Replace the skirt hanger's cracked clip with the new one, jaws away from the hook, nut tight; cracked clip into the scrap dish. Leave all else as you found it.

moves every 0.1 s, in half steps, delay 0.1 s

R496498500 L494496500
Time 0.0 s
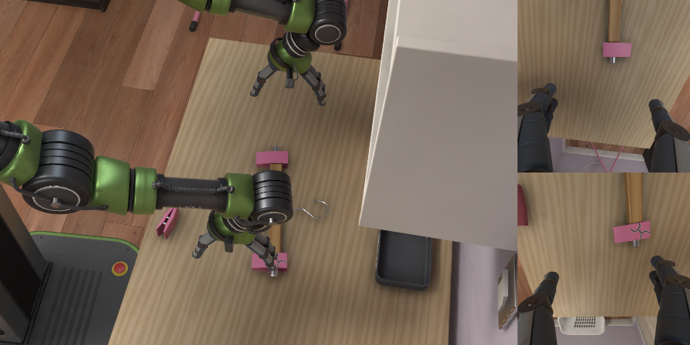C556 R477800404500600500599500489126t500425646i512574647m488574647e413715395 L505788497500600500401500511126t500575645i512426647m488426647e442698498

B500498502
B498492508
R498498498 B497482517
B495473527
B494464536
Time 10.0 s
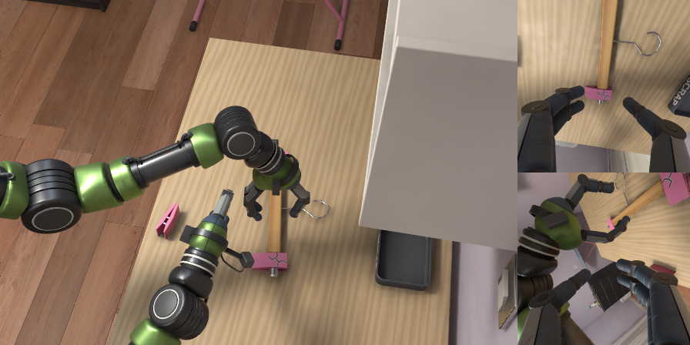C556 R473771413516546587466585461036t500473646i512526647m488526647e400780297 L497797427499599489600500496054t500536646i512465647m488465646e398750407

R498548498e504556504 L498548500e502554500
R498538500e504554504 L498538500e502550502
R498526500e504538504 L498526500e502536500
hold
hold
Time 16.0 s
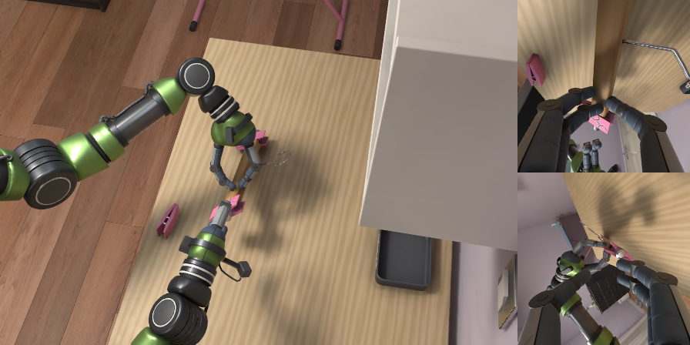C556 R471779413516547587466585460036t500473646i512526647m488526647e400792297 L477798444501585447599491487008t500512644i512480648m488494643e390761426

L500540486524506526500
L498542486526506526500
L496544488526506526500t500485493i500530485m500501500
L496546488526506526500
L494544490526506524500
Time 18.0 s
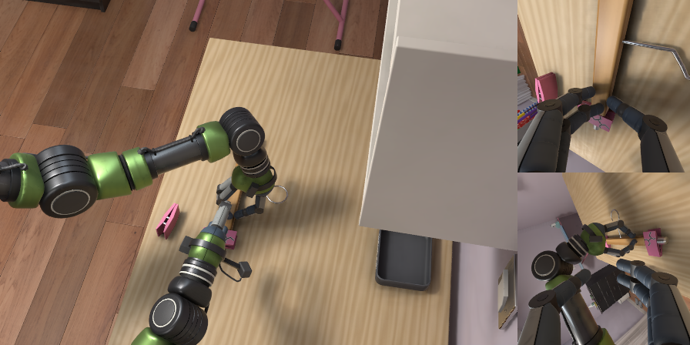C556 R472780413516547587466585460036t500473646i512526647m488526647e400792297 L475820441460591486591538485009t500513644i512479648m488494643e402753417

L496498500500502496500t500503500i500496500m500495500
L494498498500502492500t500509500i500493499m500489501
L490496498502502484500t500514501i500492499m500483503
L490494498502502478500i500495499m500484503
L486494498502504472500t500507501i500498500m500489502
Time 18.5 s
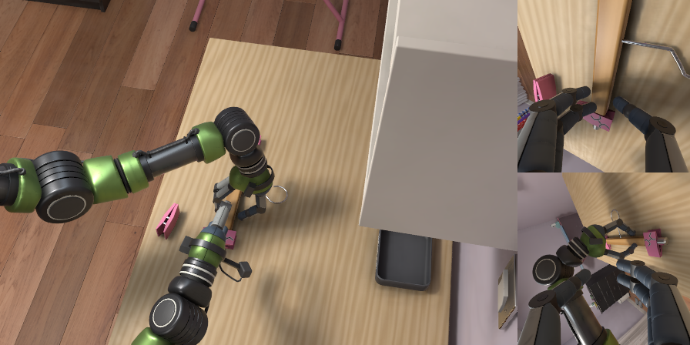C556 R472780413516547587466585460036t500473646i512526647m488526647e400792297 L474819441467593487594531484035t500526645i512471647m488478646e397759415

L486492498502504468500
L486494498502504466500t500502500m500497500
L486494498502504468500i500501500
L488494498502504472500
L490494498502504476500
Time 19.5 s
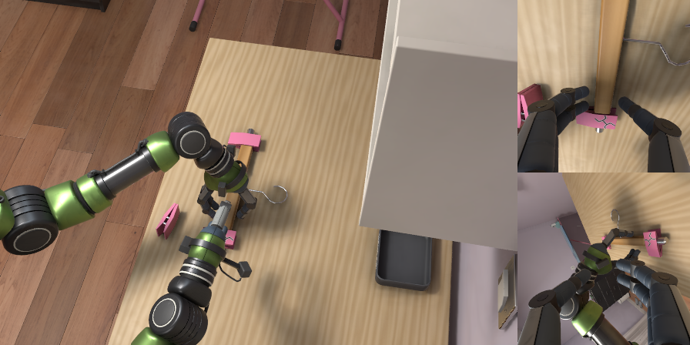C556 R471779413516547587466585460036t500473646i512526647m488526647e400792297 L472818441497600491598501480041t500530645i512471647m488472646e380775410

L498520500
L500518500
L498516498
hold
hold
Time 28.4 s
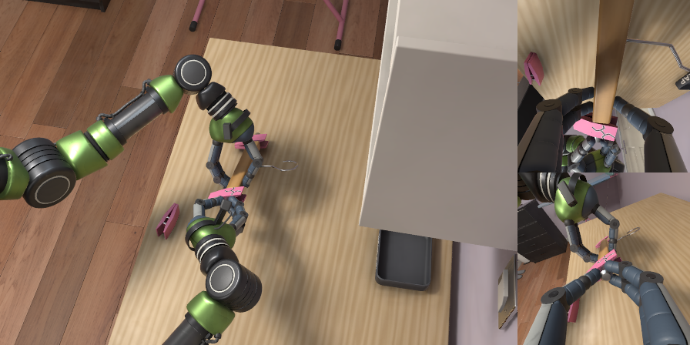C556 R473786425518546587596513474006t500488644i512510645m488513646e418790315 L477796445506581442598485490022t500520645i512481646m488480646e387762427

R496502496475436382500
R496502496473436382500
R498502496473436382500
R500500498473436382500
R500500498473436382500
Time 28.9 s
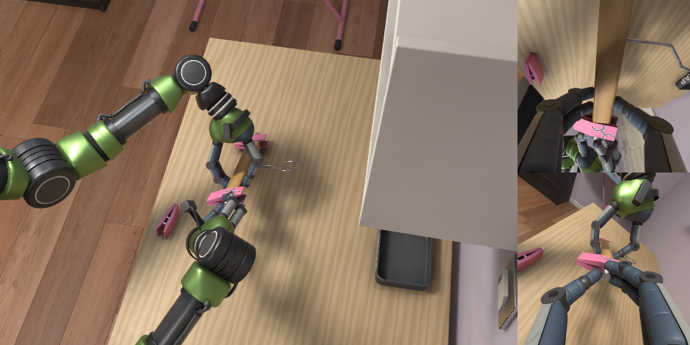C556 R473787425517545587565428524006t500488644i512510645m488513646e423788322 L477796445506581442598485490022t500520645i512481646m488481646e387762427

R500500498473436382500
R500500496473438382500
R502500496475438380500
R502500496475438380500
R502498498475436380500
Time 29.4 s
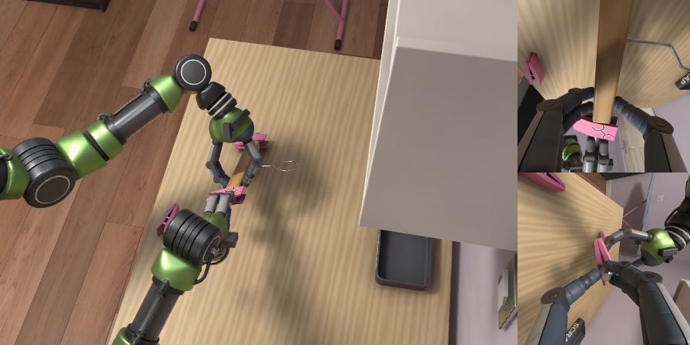C556 R473787425517546587476416549006t500488644i512509645m488513646e418789321 L477796446506581442598485490022t500520645i512481646m488481646e388762427

R502498498475436380500
R502496498475436380500
R502496498475438378500
R502496500477438380500
R500496500477442386500i500489495m500480490
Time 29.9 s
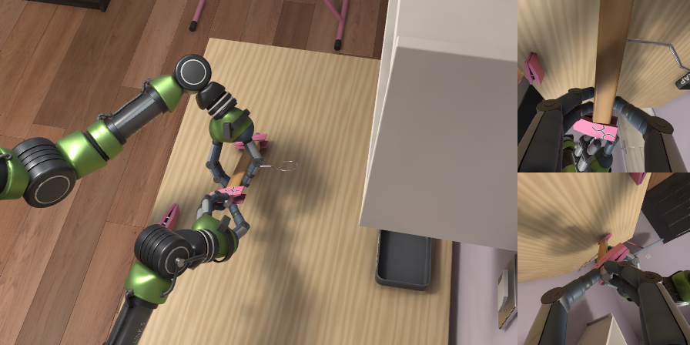C556 R474787425516547587411470533006t500488644i512509645m488513646e411791314 L477795446506581442598485490022t500520645i512481646m488481646e388762427

R498498500485458418500
R498498498492478454500
hold
R498498498500498496500
hold
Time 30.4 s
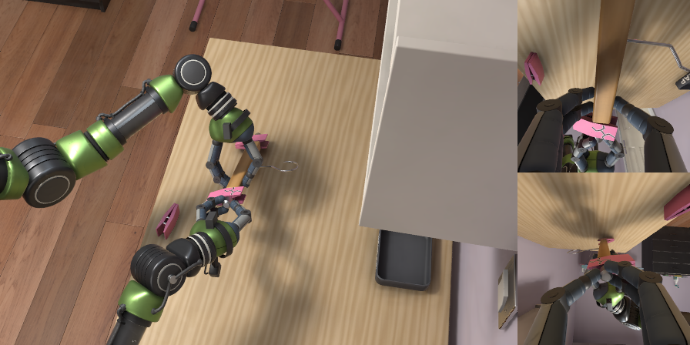C556 R474787425517547587402515511006t500488644i512509645m488513646e407792307 L477796445506581442598485490022t500520645i512481646m488481646e388762427

hold
hold
R500498500502502504500t500510496i500495498m500489496
R500498500502504508500t500499500i500499500m500499500
R498500498504510518500t500499500i500501500m500501500
R498500498506518530500t500498500i500503500m500503500
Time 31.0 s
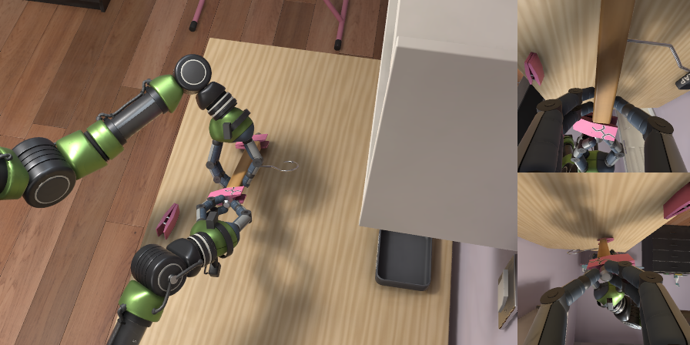C556 R474787425517547587401511513009t500486645i512510645m488515647e408792307 L477795446506581442598485490022t500520645i512481646m488481646e388762427

R498500498512532558500t500497500i500504500m500503500
R498500500519546586500t500496500i500507501m500504500
R496500498523556604500t500496500i500508501m500504500 L498498498
R496500498523560612500i500508501m500502500
R496500498521560614500t500498501i500504501
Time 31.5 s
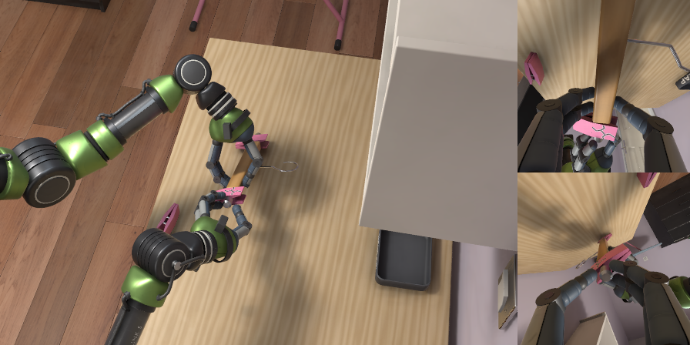C556 R474787425517545587415461537020t500481645i512518646m488520647e410791312 L477796445506581442598485490022t500520645i512481646m488481646e388762427

R496500498521560616500i500501501m500499500
R494500498521560616500i500499500
R494500498523560616500
R494498498523560614500
R496496498523560614500
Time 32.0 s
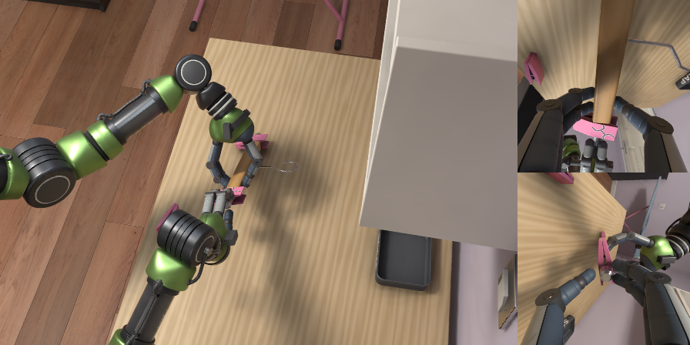C556 R473788425517546587492412548022t500480646i512520647m488519647e418789322 L477796445506581442598485490022t500520645i512481646m488481646e388762427

R496496500523560614500
R496496500523560616500
R496498500523560616500
R496496500523560616500
R498496500525560616500
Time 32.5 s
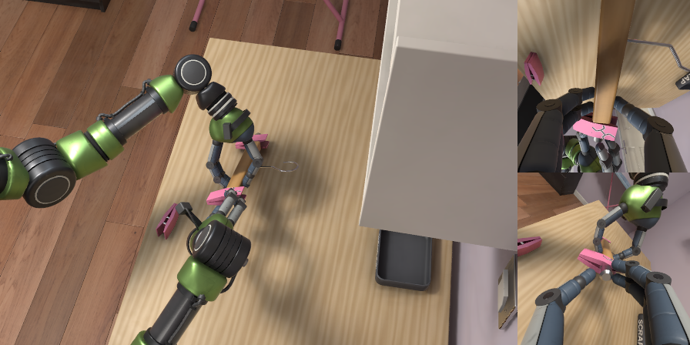C556 R472787425518546587574436519022t500480646i512519647m488519647e423788323 L477796445506581442598485490022t500520645i512481646m488481646e388762427

R498496500525560616500
R498496498525560616500
R498494498525560616500
R498496498525562614500
R500496500525562614500 Li500520491m500517493
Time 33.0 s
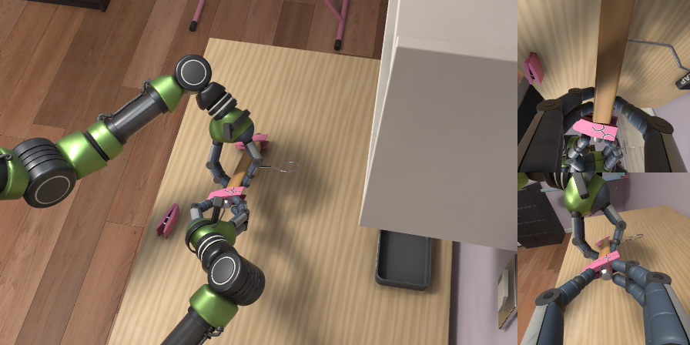C556 R472786425517547587596513474022t500480646i512519647m488519647e421790317 L477796445506581442598485490022t500520645i512481646m488481646e387762427

R500496500525562614500
R500496498525562614500
R502498498525562614500
R502498498525562612500
R502500498523558608500
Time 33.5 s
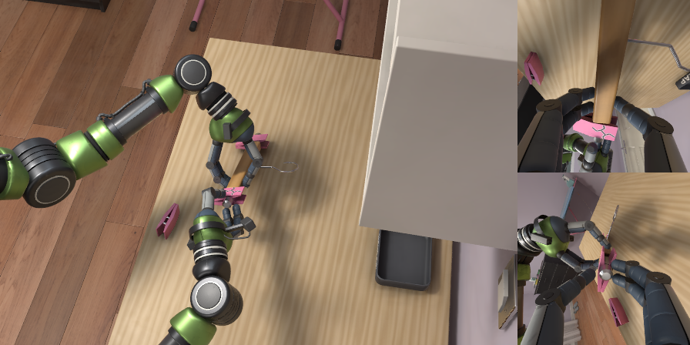C556 R473786425517547587537578450022t500480646i512519647m488519647e411792309 L477796445506581442598485490022t500520645i512482646m488481646e388762427

R502500496523556602500
R502498496519544578500
R500496498512528546500
hold
hold
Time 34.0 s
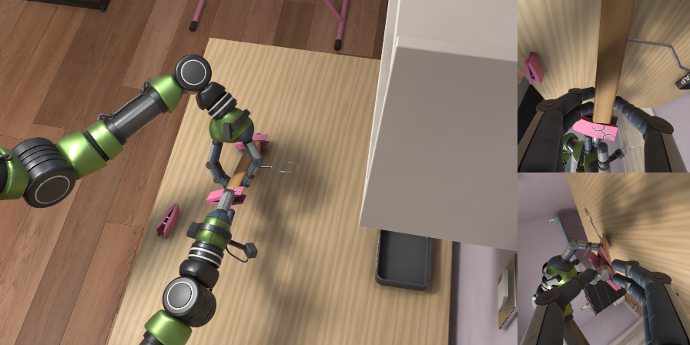C556 R473786425517546587472587459022t500480646i512519647m488519647e406792303 L477796445506581442598485490022t500520645i512482646m488481645e388762427

hold
hold
Rt500506500i500495500m500495500
R496498498
Rt500506500i500495500m500495500
Rt500504500i500495500m500495500
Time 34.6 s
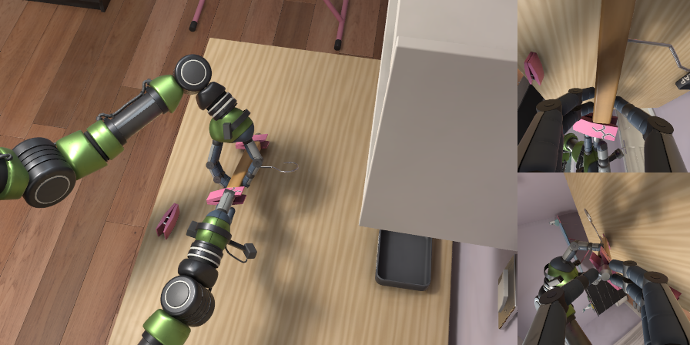C556 R473786425517546587471587459013t500485646i512515647m488515647e405792303 L477796445506581442598485490022t500520645i512482646m488481646e388762427

R498498498498498494500t500504498i500498499m500497499
R498498500496494488500t500509496i500495498m500494498
R498498500494484468500t500511495i500493497m500492497
R496498500490472448500t500510496m500493497
R496498498483458422500t500511496i500492497m500491497
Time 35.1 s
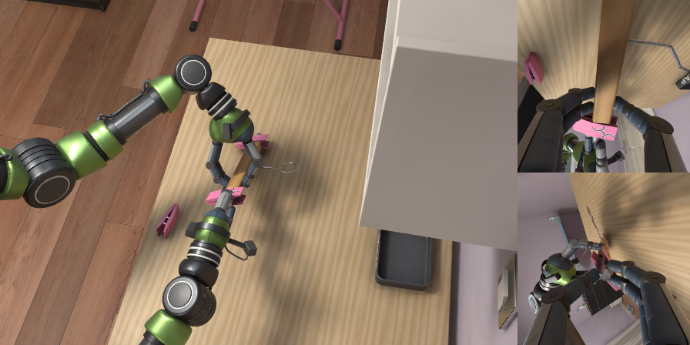C556 R473786425517547587482588456009t500487645i512514646m488513647e406792303 L477796445506581442598485490022t500520645i512482646m488481646e388762427

R496498498479446400500
R496498498477438388500m500491497
R496500498475434382500i500492497
R496500498475434380500t500510496m500492497
R496502496475434380500
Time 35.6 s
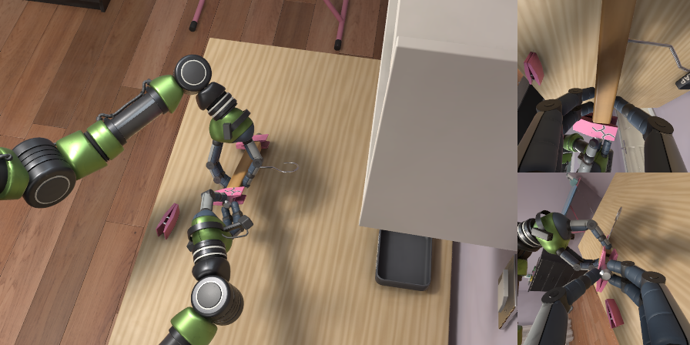C556 R473786425518547587560565453009t500487645i512513646m488513647e412792309 L477796445506581442598485490022t500520645i512482646m488481646e388762427

R496502496475434380500
R496502496473434382500t500509496
R496502496473434382500i500493497
R496500496473436382500
R498500496473436380500
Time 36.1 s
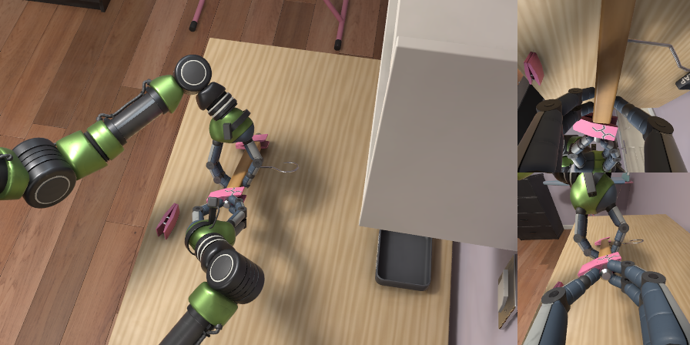C556 R472787425518546587598485488009t500487645i512513646m488513647e421789317 L477796445506581442598485490022t500520645i512482646m488481645e387762427

R498500496473436380500
R500500496473434380500
R500500498473434380500
R500500498473436380500t500510496i500492497m500491496
R502500498473436380500
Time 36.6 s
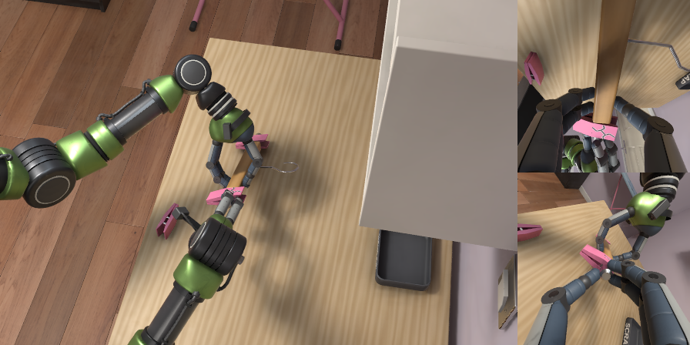C556 R473787425517546587539415537009t500487645i512513646m488513646e422788323 L477796445506581442598485490022t500520645i512482646m488481645e387762427

R502498496473436380500
R502498496473436380500t500511496i500491497
R502498498475436380500
R502498498475436378500
R500496498475436378500
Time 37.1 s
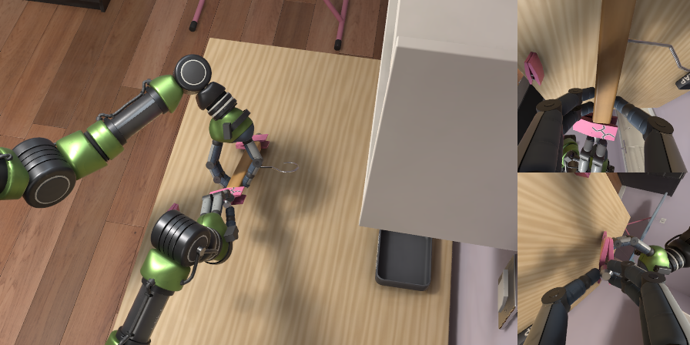C556 R474787425517547587446430548008t500488645i512513646m488513646e415790319 L477796445506581442598485490022t500521645i512482646m488481645e388762427

R500496498475436378500
R500496500475436378500
R498496500477438384500
R498496498485456416500
R496498498494476454500t500509496i500492497
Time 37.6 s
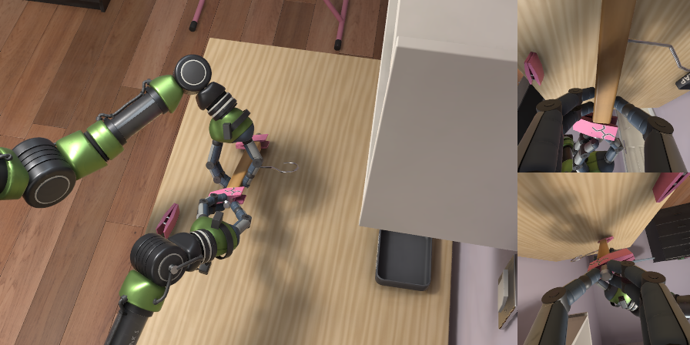C556 R474787425517548586402498520008t500488645i512513646m488513646e409792310 L477796445506581442598485490022t500520645i512482646m488481645e388762427

R498498498
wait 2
R498498498500500500500
hold
Rt500511496i500491497
R498498498500500502500t500505498i500496498m500495498
R498500498502502504500t500500499i500500501m500499500
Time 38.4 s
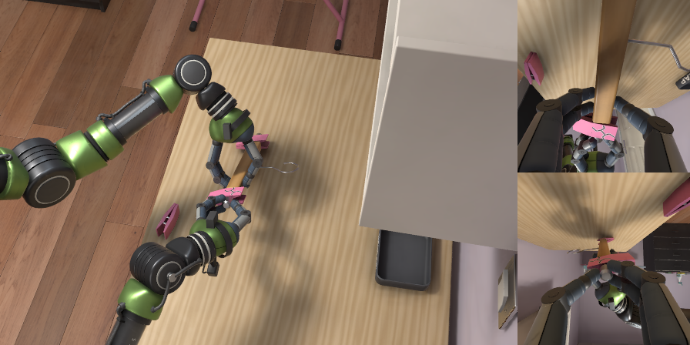C556 R474787425517547587402511514009t500487645i512513646m488513646e408792307 L477796445506581442598485490022t500520645i512482646m488481645e388762427

R498500498504508516500t500499500i500502500m500502500
R498500498506518532500t500498500i500503500m500503500
R498500498512532558500t500497500i500504500m500504500
R498500498519546586500t500496500i500504500
R498500498523558606500i500502500m500502500
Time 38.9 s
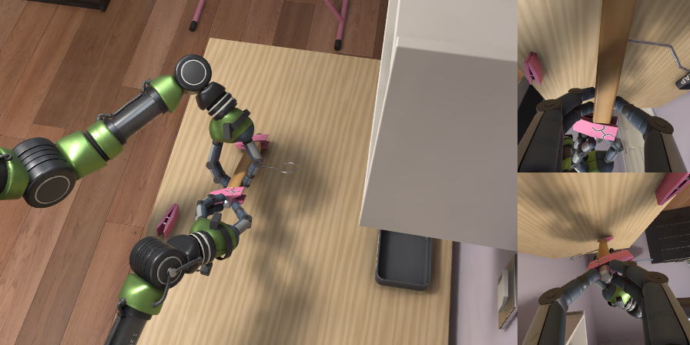C556 R474787425517546587406482528017t500483645i512517647m488517647e409792311 L477796445506581442598485490022t500521645i512482646m488481645e388762427

R496500498525564618500t500498500
R496500498523564622500t500498500
R494500498523564622500i500501500m500501500
R496500498523564622500
R494500498525564622500
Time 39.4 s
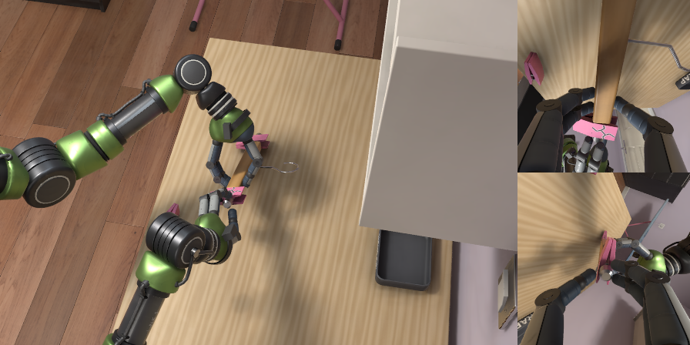C556 R473787425518546587463421549021t500480645i512519647m488519647e416790320 L477796445506581442598485490022t500521645i512482646m488481645e388762427

R496498498525564624500
R496498498525564624500 Lt500479491i500519492m500516494
R496496498525564624500
R496498498525564622500
R496496500525566622500
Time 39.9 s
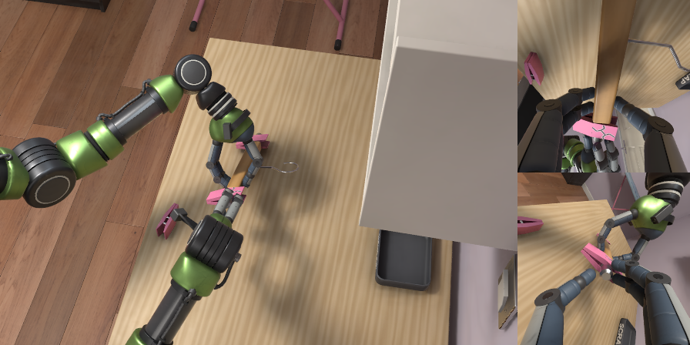C556 R473787425518546587565428525022t500480645i512519647m488519647e423788323 L477796445506581442598485490022t500520645i512482646m488481645e388762427

R496496500525566624500
R496496500527566624500
R496496500527564624500
R498496500527564622500
R498496500527564622500
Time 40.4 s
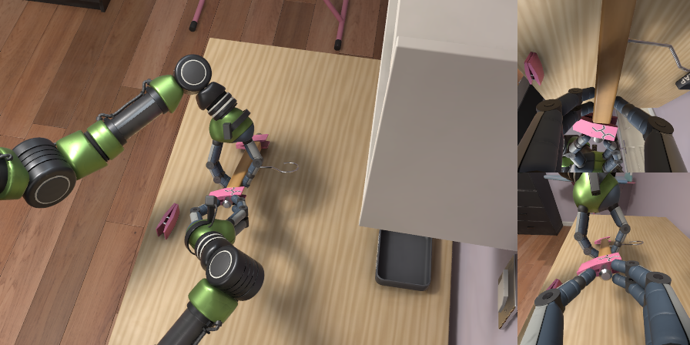C556 R472787425518547586597506477022t500480645i512519647m488519647e420790317 L477796445506581442598485490022t500520645i512482646m488481645e387762427

R500496498527566622500
R500496498527566622500
R500496498527566622500
R500496498527568622500
R500498498525564614500
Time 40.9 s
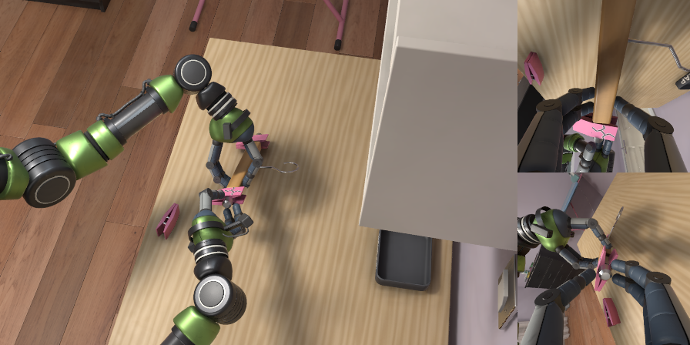C556 R473786425517548586547573451022t500480645i512519647m488519647e412791310 L477796445506581442598485490022t500520645i512482646m488481645e388762427

R502498498523558602500
R502500498521550590500
R502498498516540568500
R500496498510524540500
R500494500506512518500
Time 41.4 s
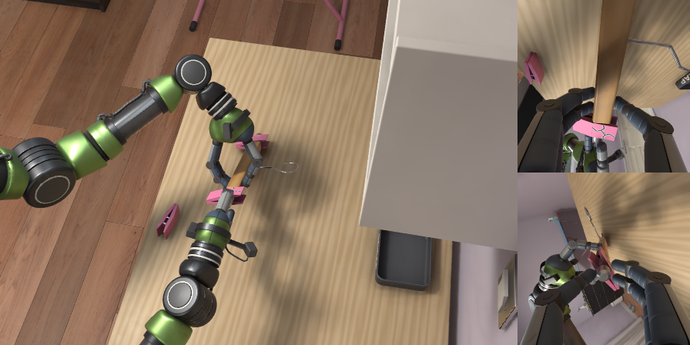C556 R473786425517547586472586458022t500480645i512519647m488519647e406792303 L477796445506581442598485490022t500520645i512482646m488481645e388762427

R498496500
hold
hold
R498498498500500498500t500504500i500496500m500496500
Ri500495500m500495500
R498498496500502498500t500504500i500495500m500495500
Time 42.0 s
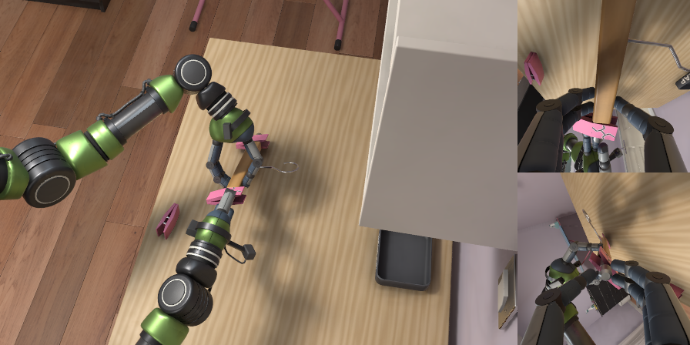C556 R473786425517547587467586460016t500483645i512516647m488516647e405792303 L477796445506581442598485490022t500520645i512482646m488481645e388762427

R498498498500500498500t500505500i500495500m500495500
R498498498498498494500t500501500i500499500m500499500
R498498498498494488500t500505498i500496498m500496498
R496498498494484470500t500509496i500493497m500493497
R496498500490472450500t500512495i500491496m500491496
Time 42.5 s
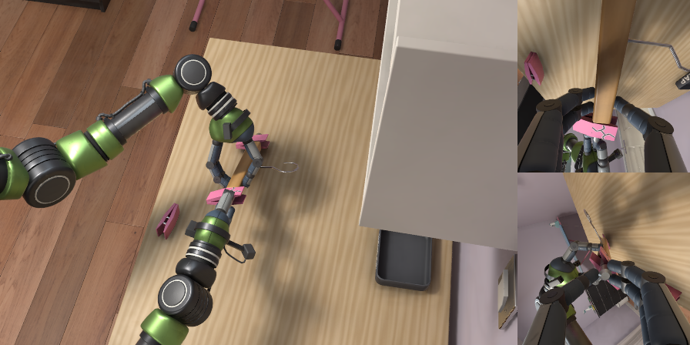C556 R473786425518547587474587458010t500486645i512513646m488513646e405792303 L477796445506581442598485490022t500520645i512482646m488481645e388762427

R496498500483458422500t500511495
R496498498479446400500i500491497m500491497
R496496498475438386500t500511496
R494498498475434380500
R494498498473434378500
